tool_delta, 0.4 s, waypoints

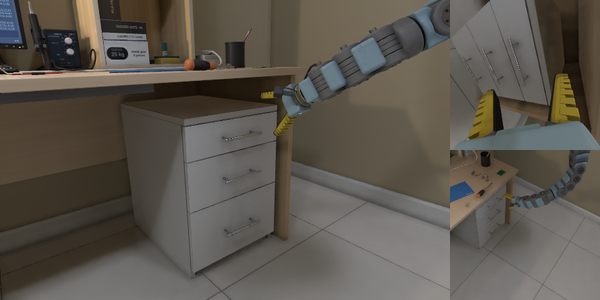R 137 158 900, -53 50 69, -30 -87 39, 92. Base. Camera 446, -1 28 96, 100 2 0

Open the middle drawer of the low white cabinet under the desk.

R500410551500500500501 B500500500
